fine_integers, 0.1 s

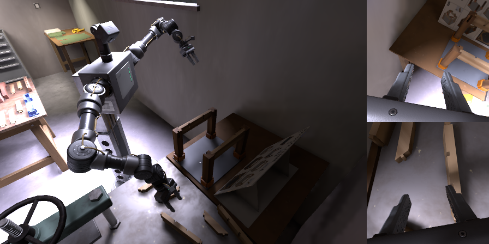R 528 -590 931, 47 -17 -87, -36 -93 0, 57. L 561 256 1316, 62 -29 -73, -42 -91 0, 45. Base. Camera 656 -1020 1801, -12 77 -63, 99 13 -4
52846,-59028,93137,29025,-5381,7750,5707,56125,25557,131631,27193,-6048,10729,4547,0,0,0

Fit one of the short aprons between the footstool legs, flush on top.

52738,-63179,91319,28530,-6700,7491,5707,56138,25568,131612,27193,-6045,10727,4547,-8,0,-2
